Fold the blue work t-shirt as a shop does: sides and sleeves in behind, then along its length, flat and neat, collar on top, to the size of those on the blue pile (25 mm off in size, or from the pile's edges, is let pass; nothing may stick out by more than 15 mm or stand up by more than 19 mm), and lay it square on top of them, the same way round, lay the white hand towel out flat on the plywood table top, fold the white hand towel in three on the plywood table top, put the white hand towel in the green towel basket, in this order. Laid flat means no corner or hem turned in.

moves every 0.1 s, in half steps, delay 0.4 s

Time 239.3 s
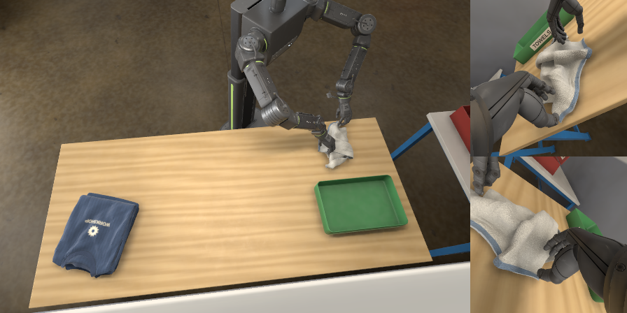C564 R629817419504600498591495460040t511513604i519566606m503564606r490565602l476566592e548729411 L654817459501600495481505598039t509488602i521437609m502436606r490437602l477435592e666727540

R505496503498488495500 L497496494494520499500t501499501i499501498
R502512501 L496512498
R500528500 L497528501i499502499
R498536499e510524510 L497536501t501499501
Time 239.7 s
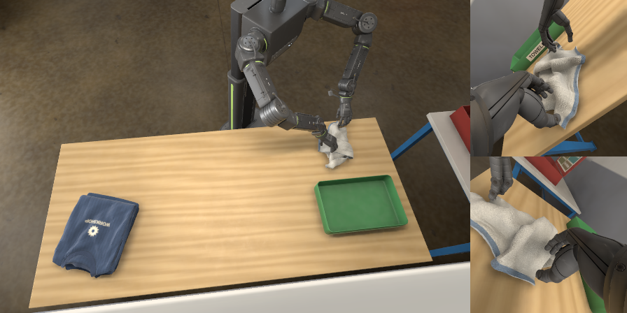C564 R631814419509600497595491469040t512512604i518565605m503566606r490566602l477568592e546728410 L653814457500600491497509600043t511488603i519431607m503434606r490434602l477432592e667725540

R499536502 L497536501
R499530502 L497530501
R498524504 L497526501
R496522503 L499524502
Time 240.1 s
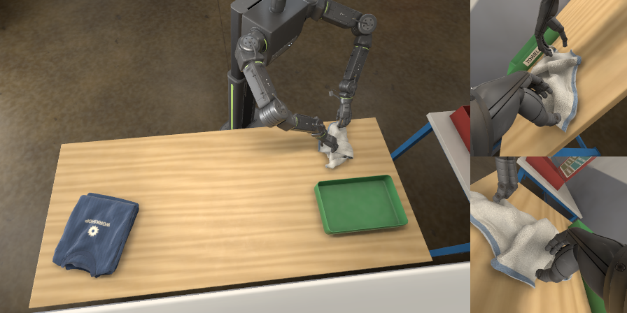C564 R631818418510599497595490471040t512513604i518565605m503566606r490566602l477568592e546731411 L653818456500599490501510599041t512487604i518434606m503434606r490434602l477432592e666728539

R497522501 L499522502
R497524501 L499522502
R497522501m501499499 L499518502i500501500
Rm501499500
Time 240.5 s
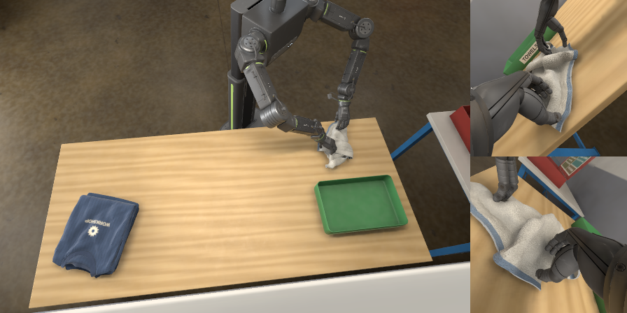C564 R631823419510599497595489471040t512513604i518565605m503566606r490566602l477568592e547734413 L653823456500599490501510599040t512487605i518434606m503434606r490434602l477432592e665732539

Lt501501500
Ri500501501
hold
Rr500501500
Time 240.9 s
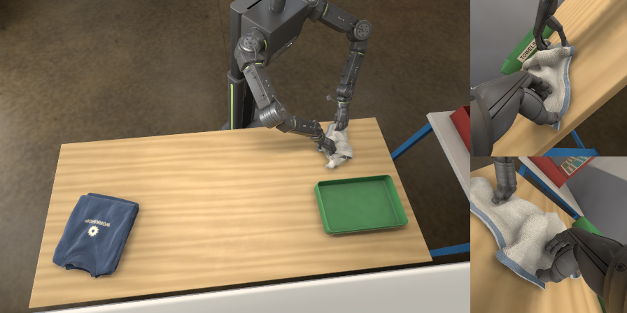C564 R631825419511599496595488471040t512513604i518565605m503566604r490566602l477568592e547737413 L652826457500599490501510599039t512486605i518434606m503434606r490434602l477432592e664735538

R496512503502498501500 Lt501502500
R496510503498498490500m500500501
R495508502495500479500 Lt502502500
R495506502494500481500r500501501
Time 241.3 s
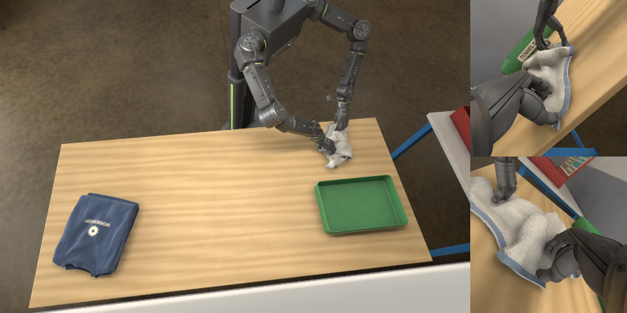C564 R631825419512599496595488471040t512513604i518565606m503566604r490566602l477568592e547737414 L652826457500600490501510600039t512486604i518434606m503434606r490434602l477432592e664735538

Rm500500501
hold
hold
hold
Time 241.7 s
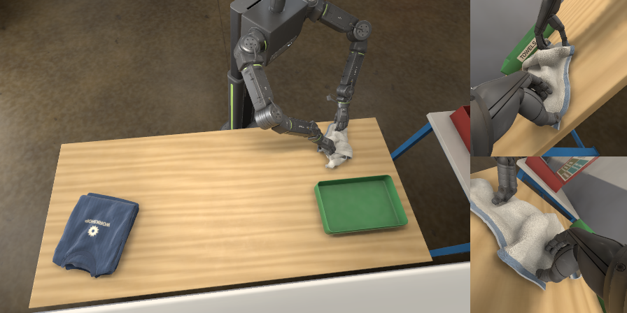C564 R631825419521598494594478472040t512513604i517566606m503566605r490566602l477568592e541743414 L653826456500600490501510600040t512487604i518434606m503434606r490434602l477432592e664735538

R503506499t501502501i500496500m500497501r500497500l500497500 L499504497t501499501i500504500m500503500r500503500l500502500
R504506497t501505500i500494499m500495500r500495500l500495500 L498504495t500496501i500506500m500506500r500505500l500504500
R505506498i500494500m500494500r500495500l500495500 L499504493i500506500r500505500l500504500
R505506498t500505500i500494500m500494500r500495500l500495500 L498504490t500495500i500506500m500506500r500506500l500504500
R505504498t500504500i500494500m500494500r500495500l500495500 L498504490t500494500i500506500m500506500r500506500l500504500
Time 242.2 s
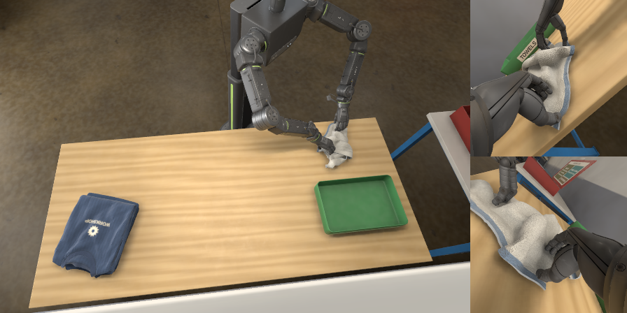C564 R631825419522597493593477472038t512514605i517564606m503565606r490565602l477566592e540744414 L653826456500600490501510600039t512487604i518436606m503436606r490435602l477433592e664735538

R505504498t500504500i500493499m500494499r500495500l500495500 L498504490i500507500m500506500r500506500l500504500
R505504498502500501500t500504500i500493500m500494500r500495500l500495500 L499504493t501494500i500507500m500506500r500506500l500505500
R504504500t500504500i500494500m500495500r500495500l500495500 L499502493t501493500i500507500m500506500r500506500l500505500
R503502499t500504500i500494500m500495500r500495500l500495500 L499502493t501493500i500507500m500506500r500506500l500505500
